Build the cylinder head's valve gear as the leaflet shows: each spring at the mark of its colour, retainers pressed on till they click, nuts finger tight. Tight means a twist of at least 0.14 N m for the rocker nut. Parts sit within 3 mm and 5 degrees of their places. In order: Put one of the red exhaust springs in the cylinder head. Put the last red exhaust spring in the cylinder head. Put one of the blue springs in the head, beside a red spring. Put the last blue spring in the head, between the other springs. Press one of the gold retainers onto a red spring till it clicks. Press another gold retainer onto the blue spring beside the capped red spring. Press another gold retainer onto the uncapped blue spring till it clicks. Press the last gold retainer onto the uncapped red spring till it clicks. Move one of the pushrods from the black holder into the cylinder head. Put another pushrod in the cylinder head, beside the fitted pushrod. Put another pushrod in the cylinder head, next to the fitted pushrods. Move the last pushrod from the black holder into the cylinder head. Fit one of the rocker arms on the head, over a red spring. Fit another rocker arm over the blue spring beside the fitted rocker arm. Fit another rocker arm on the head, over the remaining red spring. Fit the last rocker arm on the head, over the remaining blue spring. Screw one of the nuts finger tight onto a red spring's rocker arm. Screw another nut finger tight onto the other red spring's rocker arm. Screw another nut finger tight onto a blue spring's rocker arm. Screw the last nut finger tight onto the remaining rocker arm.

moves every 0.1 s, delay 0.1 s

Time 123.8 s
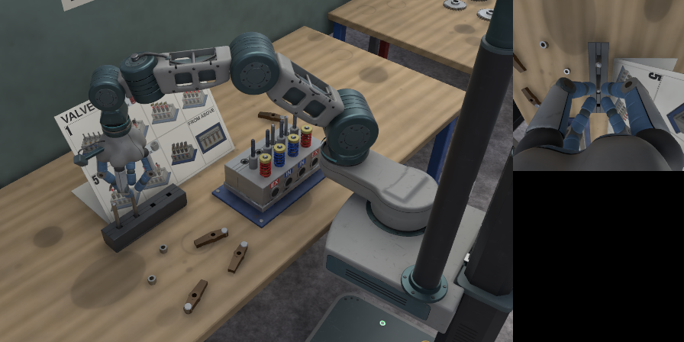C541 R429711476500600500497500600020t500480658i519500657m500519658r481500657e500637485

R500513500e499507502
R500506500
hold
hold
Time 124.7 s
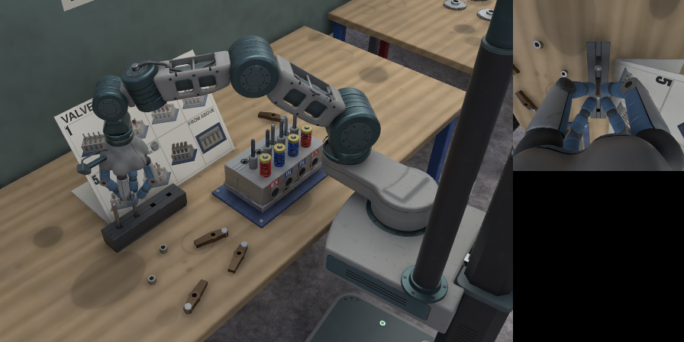C541 R429716476500600500497500600016t500483658i518500657m500517658r482500657e500639485

Rt500506500i495500500m500494500r504500501
Rt500506499i495500500m500494499r504500500
Rt500501499i495500500m500499499r504500500
Rt500500499i500500499r505500500
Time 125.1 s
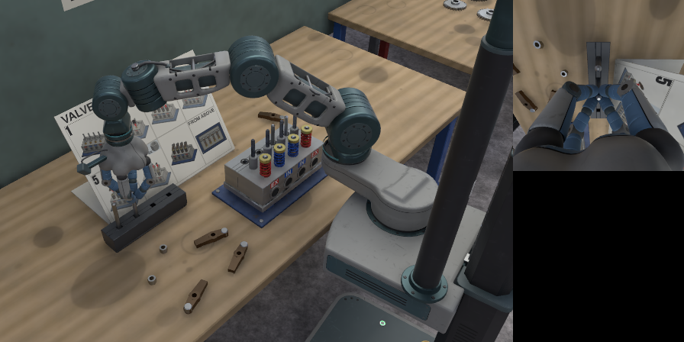C541 R429716476500600500497500600007t500488658i514500658m500513658r486500658e500639485

Rt500503498i497500498m500496498r502500499
Rt500507498i493500497m500491497r505500497
Rt500506498i493500497m500493497r504500497
hold
R500499500
R500492500
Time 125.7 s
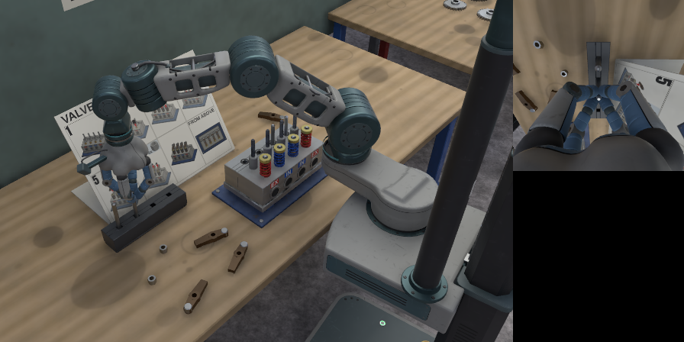C541 R429716476500600500497500600006t500488658i513500658m500513658r487500658e500639485

R500484500
R500479500
R500477501
R500475501
